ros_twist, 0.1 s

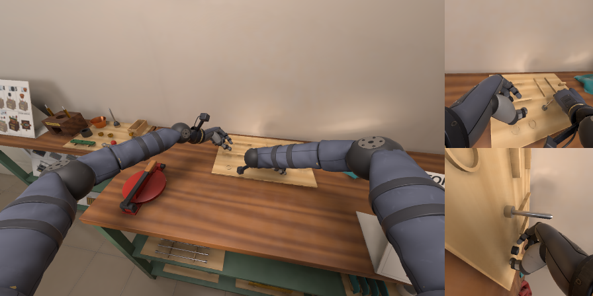R 637 -267 22, -12 -76 -64, 99 -17 1, 21, tips 15 21 124, 15 72 126, 6 43 74, -10 40 66, -21 39 59. L 682 -30 116, -13 -75 -64, -99 17 0, 13, tips 15 -27 124, 15 -66 125, 6 -44 74, -10 -40 66, -21 -39 60. Base. Head 0 40. Camera 135 0 560, 76 0 -65, 0 -100 0

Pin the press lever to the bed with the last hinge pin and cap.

right_twist: {linear: {x: 0.000, y: 0.000, z: 0.000}, angular: {x: 0.00, y: 0.00, z: 0.00}}
right_gripper: {position: 0.014}
right_thumb: {thumb_x: 0.000, thumb_y: 0.000, thumb_z: 0.000}
right_index: {index_x: 0.000, index_y: 0.000, index_z: 0.000}
right_middle: {middle_x: 0.000, middle_y: 0.000, middle_z: 0.000}
right_ring: {ring_x: 0.000, ring_y: 0.000, ring_z: 0.000}
right_little: {little_x: 0.000, little_y: 0.000, little_z: 0.000}
left_twist: {linear: {x: 0.000, y: 0.000, z: 0.000}, angular: {x: 0.00, y: 0.00, z: 0.00}}
left_gripper: {position: 0.013}
left_thumb: {thumb_x: 0.000, thumb_y: 0.000, thumb_z: 0.000}
left_index: {index_x: 0.000, index_y: 0.000, index_z: 0.000}
left_middle: {middle_x: 0.000, middle_y: 0.000, middle_z: 0.000}
left_ring: {ring_x: 0.000, ring_y: 0.000, ring_z: 0.000}
left_little: {little_x: 0.000, little_y: 0.000, little_z: 0.000}
cmd_vel: {linear: {x: 0.000, y: 0.000}, angular: {z: 0.00}}
head: {pan: 0.00, tilt: 0.00}
